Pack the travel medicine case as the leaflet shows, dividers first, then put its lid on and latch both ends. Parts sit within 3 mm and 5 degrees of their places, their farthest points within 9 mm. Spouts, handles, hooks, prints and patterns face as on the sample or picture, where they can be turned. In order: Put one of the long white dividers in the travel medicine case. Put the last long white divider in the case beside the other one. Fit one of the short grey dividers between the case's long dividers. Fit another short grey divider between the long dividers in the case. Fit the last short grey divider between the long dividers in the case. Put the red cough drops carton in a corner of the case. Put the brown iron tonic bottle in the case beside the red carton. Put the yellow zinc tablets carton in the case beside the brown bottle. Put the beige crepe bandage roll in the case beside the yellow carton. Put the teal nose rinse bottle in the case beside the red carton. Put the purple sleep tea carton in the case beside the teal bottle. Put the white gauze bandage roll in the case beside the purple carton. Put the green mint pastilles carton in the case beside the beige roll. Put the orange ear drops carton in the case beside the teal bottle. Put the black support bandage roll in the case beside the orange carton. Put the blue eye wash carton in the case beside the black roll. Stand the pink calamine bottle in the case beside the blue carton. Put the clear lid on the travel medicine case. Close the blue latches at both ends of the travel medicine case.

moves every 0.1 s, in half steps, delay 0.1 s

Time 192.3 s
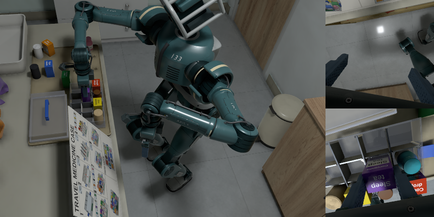C550 R434781497499600500482500598047e427726571 L508751413501600500519500598110e580706395

R501528502500500500509
R500514500
hold
hold
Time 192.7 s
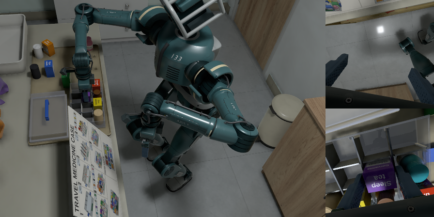C550 R434786497499600500482500598056e427729571 L508751413501600500519500598110e580706395

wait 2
R500476500
R499454503
R484442516
R466444535500502500497
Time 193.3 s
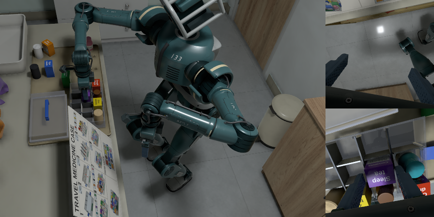C550 R434781497499600499482500598056e427727572 L508751413501600500519500598110e580706395

R445466555500504500500
R431494570500504500500
R423504577500504500500e520498569
R423504577500506500500
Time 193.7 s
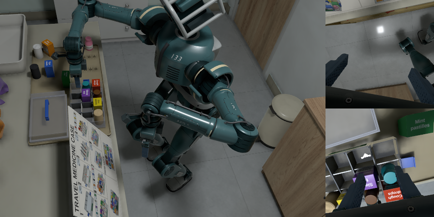C550 R423774508499600499485501599053e429725583 L508751413501600500519500598110e580706395

R423504577500506500500
R425506577502504499500
R425504577503504501500
R423504577501506502500
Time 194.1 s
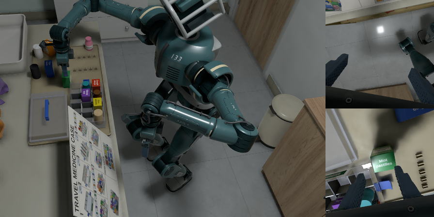C550 R407775525500600499488501599053e434725595 L508751413501600500519500598110e580706395

R425504577500506500500
R423504577500506500500
R423504577501506502500
R423504577501506502500
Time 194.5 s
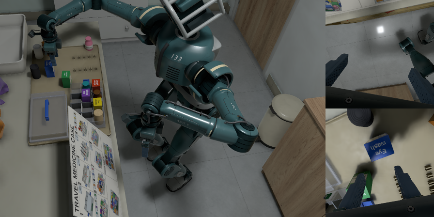C550 R390776542500600499492501600053e437726601 L508751413501600500519500598110e580706395

R424504575e497494492
R424504575500504500500
R426502572501506502500
R429504571501506502500
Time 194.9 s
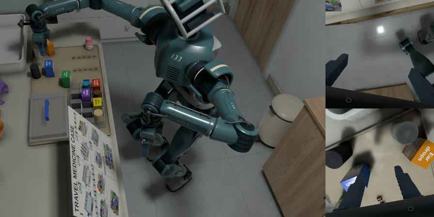C550 R373777559500600499496501600053e436726600 L508751413501600500519500598110e580705395

R446504552
R465502533503502501500
R482500517
hold
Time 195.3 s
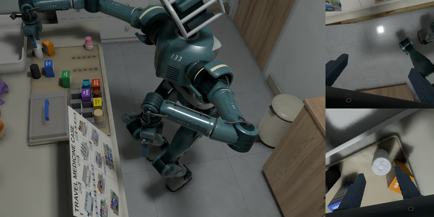C550 R361777571500600499499501600053e433726593 L508751413501600500519500598110e580706395

hold
R499500498
R499502498
R499510498
R500520500
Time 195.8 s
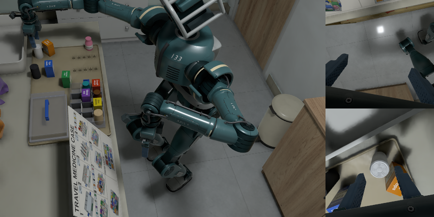C550 R360777572499600500499500600053e433726593 L508751413501600500519500598110e580706395

R500530500
R500536500
R500534500
R500526500
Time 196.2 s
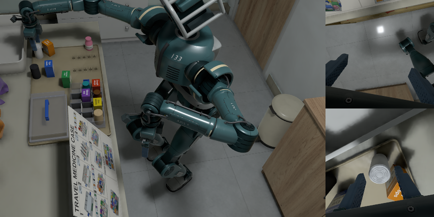C550 R360783572499600500499500600053e433728593 L508751413501600500519500598110e580706395

hold
R499504498
R500500500498500501483
R500500500
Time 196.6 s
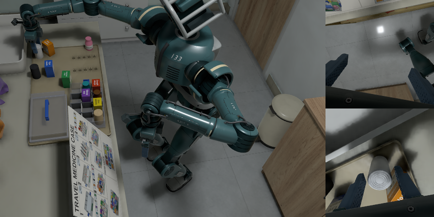C550 R360787572499600500499500600053e433730592 L508751413501600500519500598110e580706395

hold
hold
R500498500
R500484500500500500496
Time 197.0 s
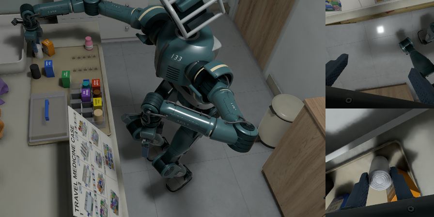C550 R360787572499600499499501600039e433730593 L508751413501600500519500598110e580706395

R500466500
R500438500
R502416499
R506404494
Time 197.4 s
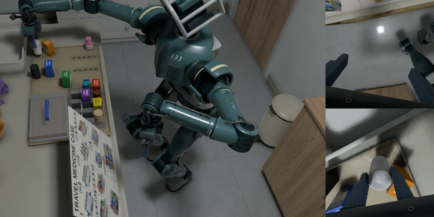C550 R360777572499600499499501600039e433727593 L508751413501600500519500598110e580706395

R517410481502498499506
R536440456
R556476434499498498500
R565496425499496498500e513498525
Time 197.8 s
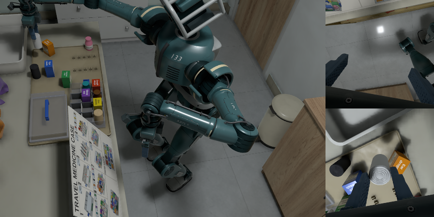C550 R366761565499600500498500600039e433721594 L508751413501600500519500598110e580706395

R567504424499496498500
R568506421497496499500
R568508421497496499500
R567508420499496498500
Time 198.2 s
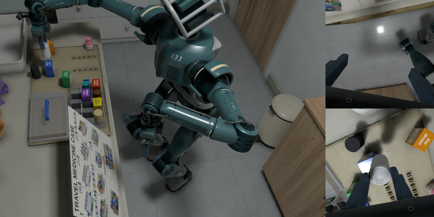C550 R381761548499600500495500600038e435721598 L508751413501600500519500598110e580705395

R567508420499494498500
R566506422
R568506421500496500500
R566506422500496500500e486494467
